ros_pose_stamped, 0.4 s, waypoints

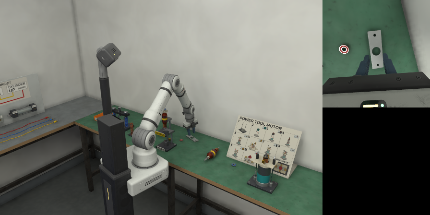R 640 175 857, 21 6 -98, 97 -17 19, 33. Base. Camera -795 -1213 1899, 59 71 -38, 77 -64 -3
pose: {position: {x: 0.6402, y: 0.1753, z: 0.8574}, orientation: {x: 0.760, y: 0.641, z: 0.098, w: 0.044}}
gripper: {position: 0.0327}
base: {forward: 0.0000, left: 0.0000, turn_left: 0.000}

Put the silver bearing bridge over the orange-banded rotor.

pose: {position: {x: 0.6512, y: 0.1786, z: 0.8128}, orientation: {x: 0.764, y: 0.646, z: 0.001, w: 0.002}}
gripper: {position: 0.0557}
base: {forward: -0.0001, left: 0.0000, turn_left: 0.000}
